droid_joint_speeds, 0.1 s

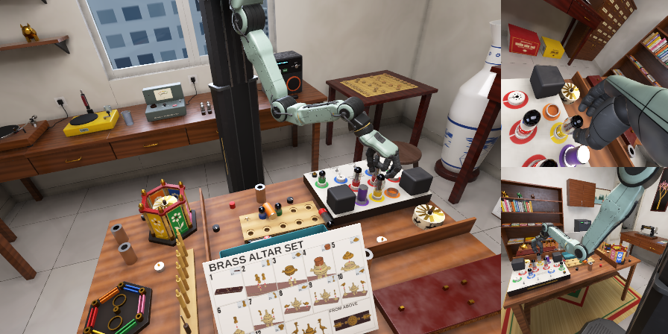R joints -4 24 86 7 -72 -10, 737 103 189, 4 0 -100, 97 25 4, 37, tips 19 28 149, 31 84 150, 7 86 150, -14 49 70. Torso joints 718. Base. Camera 1174 -711 818, -71 42 -56, 56 82 -10

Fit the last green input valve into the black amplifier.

[0.28, -0.28, 0.49, 0.07, -0.22, -0.10, 0.64, 0.000, 0.000, 0.000, 0.000, 0.000, 0.000, 0.002, -0.022, 0.000, 0.000, 0.000, 0.000, -0.001, 0.000, 0.000, 0.00]
